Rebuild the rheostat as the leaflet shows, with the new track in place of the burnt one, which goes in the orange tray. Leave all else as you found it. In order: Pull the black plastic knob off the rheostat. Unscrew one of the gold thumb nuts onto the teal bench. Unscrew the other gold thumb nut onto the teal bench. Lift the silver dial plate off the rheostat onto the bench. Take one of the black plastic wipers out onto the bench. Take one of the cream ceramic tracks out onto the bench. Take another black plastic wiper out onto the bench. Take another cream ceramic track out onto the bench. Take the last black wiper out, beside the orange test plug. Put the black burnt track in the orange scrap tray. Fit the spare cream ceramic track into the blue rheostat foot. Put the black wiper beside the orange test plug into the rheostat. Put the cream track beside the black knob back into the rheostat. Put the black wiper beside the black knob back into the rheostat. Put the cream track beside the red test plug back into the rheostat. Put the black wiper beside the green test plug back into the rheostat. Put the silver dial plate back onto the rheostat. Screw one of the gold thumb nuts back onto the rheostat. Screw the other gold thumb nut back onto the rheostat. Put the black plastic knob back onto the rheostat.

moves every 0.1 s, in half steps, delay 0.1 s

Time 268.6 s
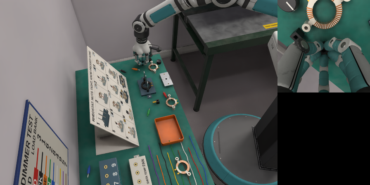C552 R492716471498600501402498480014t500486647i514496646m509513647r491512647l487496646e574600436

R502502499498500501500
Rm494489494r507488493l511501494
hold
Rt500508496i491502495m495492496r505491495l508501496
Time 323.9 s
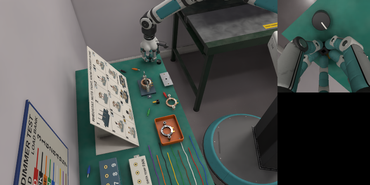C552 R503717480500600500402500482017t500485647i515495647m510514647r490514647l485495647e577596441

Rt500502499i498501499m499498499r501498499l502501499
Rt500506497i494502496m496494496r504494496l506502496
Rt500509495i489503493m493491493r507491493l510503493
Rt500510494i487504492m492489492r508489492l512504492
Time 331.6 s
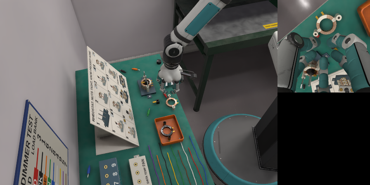C552 R524698403498600500402498480030t500477646i521493647m513518647r487518647l478493646e590556403

R515554490499498498500
R506532498
R503512500
hold
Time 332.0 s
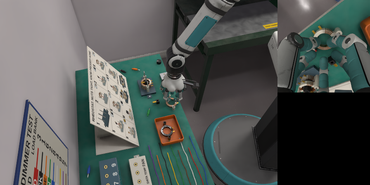C552 R527708401500600500402500479030t500477646i521493647m513519647r487518647l478493646e585562401

hold
R501504502t500498500i502499500m501501500r499502500l498499500
R501510502t500495500i505498500m503504500r497504500l495498500
R501512502t500492500i508497500m505507500r495507500l492497500
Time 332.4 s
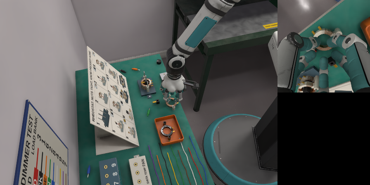C552 R527709401500600500402500479031t500476646i522493647m514519647r486519647l478493646e585562401

R501510502t500490500i510497500m507509500r494509500l490497500
R501510502t500489500i511497500m507510500r493510500l489496500
R503510500t500488500i512496500m507510500r493510500l488496500
R503510500500502500500t500488500i512496500m507510500r493510500l488496500
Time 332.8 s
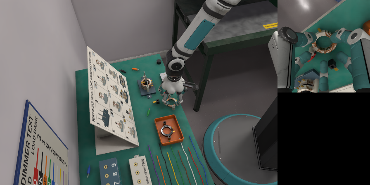C552 R527712401500600500402500479055t500464646i533489647m521529646r479529647l467489646e583564401

R501512502t500490500i511496500m507509500r493509500l489497500
R501518502i507498500l493498500
R501524502
R504526502m501501500r499501500
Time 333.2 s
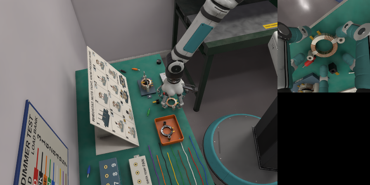C552 R527716401500600500402500480079t500453647i545485647m528538647r472539647l455485647e582566401

R501520502500500500500
R501510502
hold
hold
Rt500503500i497501500m498497500r502497500l503501500
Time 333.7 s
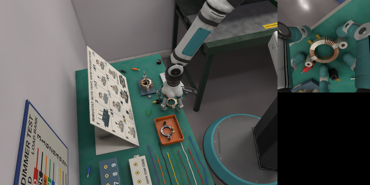C552 R527720401500600500402500480080t500452647i545485647m528539647r472539647l454485646e579569401

Rt500505500i495502500m497496500r503496500l505501500
hold
Rt500505500m497496500r503496500l505502500
Rt500505500i495502500m497496500r503496500l504502500
Rt500505500i495502500m497496500r503496500l504502500
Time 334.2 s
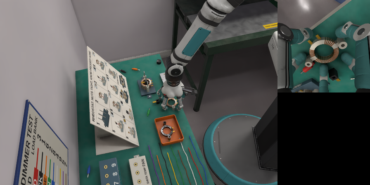C552 R527720401500600500402500480071t500457646i543486647m526535646r474536647l459486646e579569401

Rt500505500i495502500m497496500r503496500l504502500
Rt500505500i495502500m497496500r503496500l505501500
Rt500505500i495502500m497496500r503496500l505501500
Rt500505500i494502500m497496500r503496500l505501500
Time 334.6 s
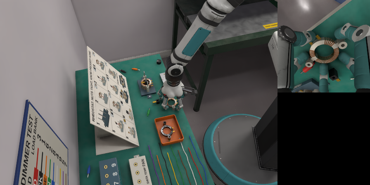C552 R527720401500600500402500480060t500464646i541487647m522530646r476532647l464488647e579569401

Rt500505500m497496500r503496500l505502500
Rt500505500i494502499m499500500r503496500l504502500
Rt500505500i493502499m500501500r501499500l505502500
Rt500500499i493502500l500501500
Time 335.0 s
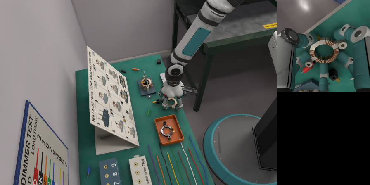C552 R527719401500600500402500480052t500469647i538488647m520528647r479529647l469489647e579569401

Rt500504498i496502499m494493498r504494498l506502498
Rt500509496i490503496m490487494r507488495l511504495
Rt500513495i486505493m488483492r511484492l517506492
R504498502i488504495
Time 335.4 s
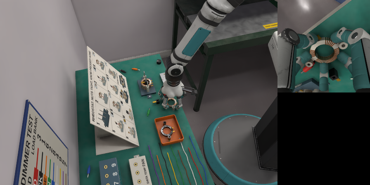C552 R527720401500600500402500480050t500469646i531490646m520527647r480528647l470490646e579569401

R504484502i490504496r510486493l515506493
R503464503m488486493
R501438502i491504496
R497420505
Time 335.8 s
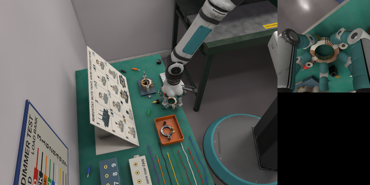C552 R527716401500600500402500480048t500470646i530490645m520527646r481527646l471490646e581567401

R481414518
R467420535
R448440550
R434464561
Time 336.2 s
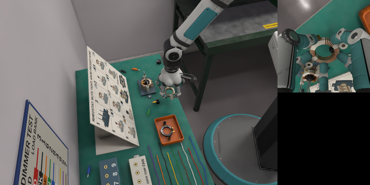C552 R523699405500600500402500480048t500470646i530490645m520527646r481527646l471490646e588558403

R428486567
R428494567500498500500
R434498561m487486493
R442498555
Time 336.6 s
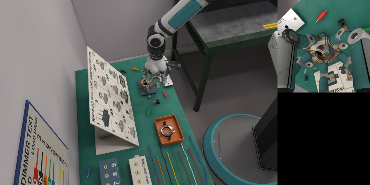C552 R507694419501600500402500479048t500470646i530490645m520527646r481527646l471490646e584564410

R456498544
R471498531
R485498517
hold
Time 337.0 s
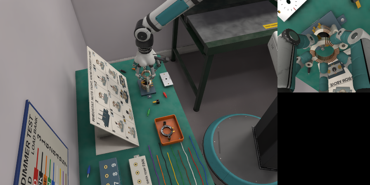C552 R497694428501600500402501479048t500470646i530490645m520527646r481527646l471490646e579572414

hold
hold
R503504500502500496500t500513495i492504497m486486493
R501510502502502490500
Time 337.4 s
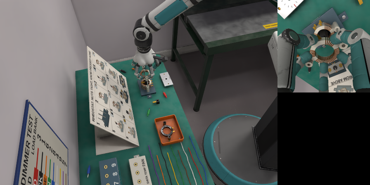C552 R496694429500600500402500479048t500470646i530490645m520527646r481527646l471490646e578573415

R501512502
R501508502
R503506500
R503504500
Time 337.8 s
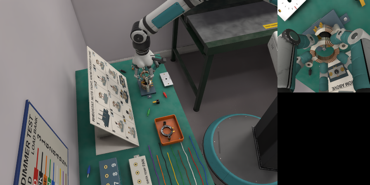C552 R496697429505600501402505480048t500470646i530491645m520527647r480527646l471490646e576576415

R501508502
R501512502
R500512500
R500508500500500500500
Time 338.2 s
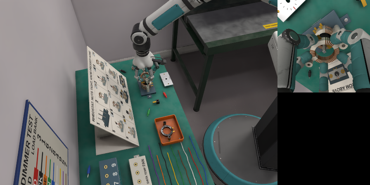C552 R496699429505600501402505480048t500470646i530490645m520527647r481527646l471490646e575578415

R501508502
R501506502
R500502500
hold
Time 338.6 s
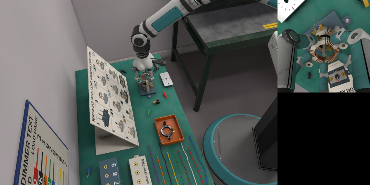C552 R496701429505600501402505479048t500470646i530490645m520527647r481527646l471490646e575579415

hold
R501510502500500503500
R503522500499500506500
R503524500499500506500t500513494i493504497m486486491l515507493
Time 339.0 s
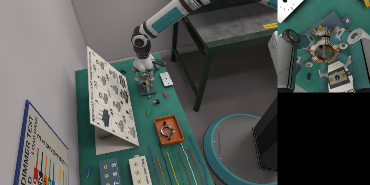C552 R496703429504600501402504479048t500470647i530490645m520527647r481527646l471490646e575580415

R504518502499500506500
R504510502
hold
hold
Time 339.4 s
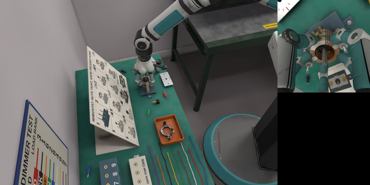C552 R496707429501600500402501479048t500470646i530490645m520527646r480527646l471490646e575580415

Rt500506498i497502499m492493497r505493497l508503497
Rt500499500i500499500m500499500r500499500l501500500
Ri501500500m501500500r500501500l499500500
Ri501500500m500501500
Rt500499500i501500500m500501500r500501500l499500500
Ri501500500r499501500
Rt500494500i505499500m502504500r497504500l495499500
Rt500488500i511497501m505508500r494507500l490497500
Rt500483500i514496501m507509500r493509500l487496500
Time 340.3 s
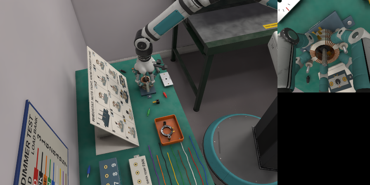C552 R496707429501600500402501479055t500467646i532489645m522529647r479530647l468489646e575580415

Rt500489500i511496501m506507500
Rt500495500i506498500m503503500
Ri501499500m500501500r500501500
R501492502t500501500i499500500
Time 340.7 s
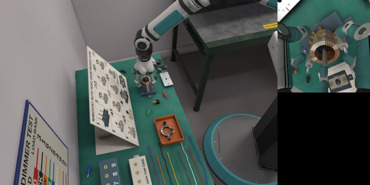C552 R496707429501600500402501479079t500452647i545485647m528538647r472538647l456486646e575580415

R501478502
R503464500
R503456500
R501458502
